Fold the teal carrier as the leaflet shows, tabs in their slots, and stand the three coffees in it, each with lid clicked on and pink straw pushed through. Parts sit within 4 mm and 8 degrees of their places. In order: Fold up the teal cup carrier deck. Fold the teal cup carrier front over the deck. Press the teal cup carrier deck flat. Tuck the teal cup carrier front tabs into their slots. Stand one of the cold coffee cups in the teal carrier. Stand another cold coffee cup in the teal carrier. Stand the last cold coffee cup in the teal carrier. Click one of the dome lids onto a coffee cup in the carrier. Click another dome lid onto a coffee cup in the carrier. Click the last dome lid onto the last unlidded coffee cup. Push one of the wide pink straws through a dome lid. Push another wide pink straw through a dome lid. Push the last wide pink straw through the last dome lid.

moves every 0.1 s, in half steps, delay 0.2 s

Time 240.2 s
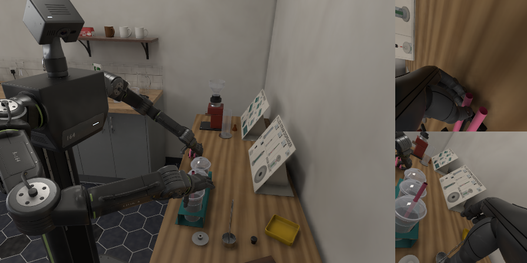C525 R501635414511596526565473572081t513488603i518587605m503591605r489591602l477588586e416593352 L499695575476577559405468503008t513472605i520452606m506451606r492467556l482467550e426612566

Lt501495499l501500498
Lt501496499i499502500r500499498
hold
hold
L498490499
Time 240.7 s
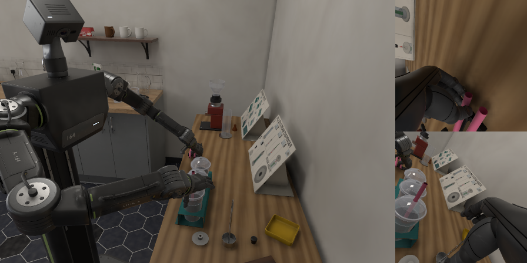C525 R501635414511596526565473572081t513488603i518587605m503591605r489591602l477588586e416593352 L499695575476577559405468503008t513471605i520451606m506450606r492466553l483467548e426612566

L498480499
L499464497
L502448496
L511432496
L525420493499500497500
L542412484494498493500
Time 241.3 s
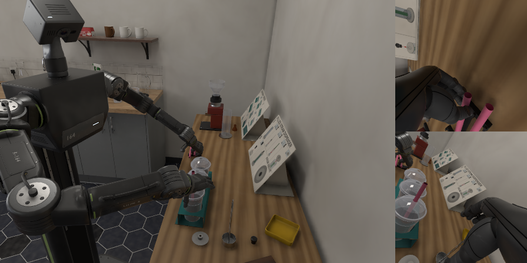C525 R501635414511596526565473572081t513488603i518587605m503591605r489591602l477588586e416593352 L499691574476577559405468503008t513471605i520451606m506450606r492466552l483467548e426609568

L560408474490496487500
L571406463487494481500
L578408456483494475500
L580408452480494471500
L579410450478494471500
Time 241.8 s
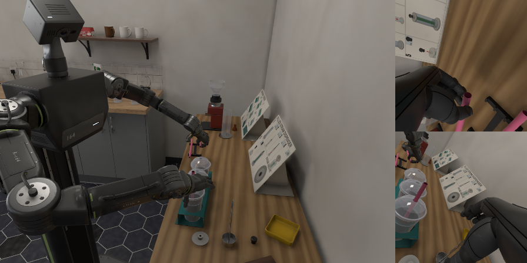C525 R501635414511596526565473572081t513488603i518587605m503591605r489591602l477588586e416593352 L509673571480581555404474503008t513471605i520451606m506450606r492466552l483467548e430602571

L567414451475496473500
L552418451470500478500
L531426450465504485500
L513432451460508491500
L499438452459510495500e492476514
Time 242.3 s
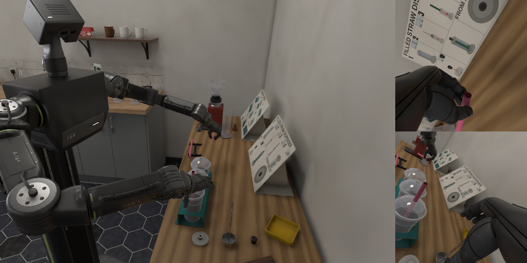C525 R501635414511596526565473572081t513488603i518587605m503591605r489591602l477588586e416593352 L525655560494591540400493502008t513471605i520451606m506450606r492466552l483467548e435601570

L495440452456512496500
L492442453455512498500
L492444453455512498500
L492444453455512498500
L490444452455514498500
